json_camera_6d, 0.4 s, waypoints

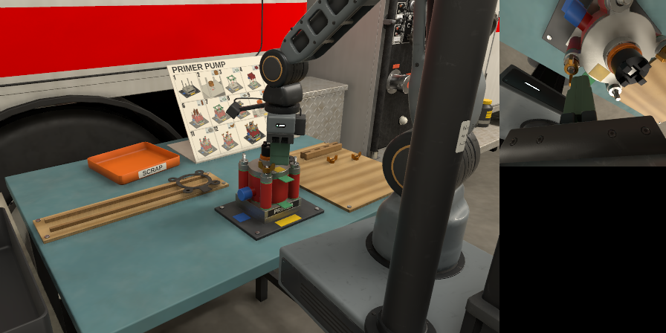R 62 -17 859, -2 92 40, 10 -40 91, 0. Base. Camera 466, 1 -92 -39
{"arm": {"position": [0.062, -0.017, 0.859], "rotation": [-0.994, -0.057, 0.089, 0.104, -0.396, 0.912], "gripper": 0.000}, "base": [0.000, 0.000, 0.000]}

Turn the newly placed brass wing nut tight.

{"arm": {"position": [0.032, -0.007, 0.836], "rotation": [-0.995, -0.053, 0.085, 0.099, -0.393, 0.914], "gripper": 0.001}, "base": [0.000, 0.000, 0.000]}
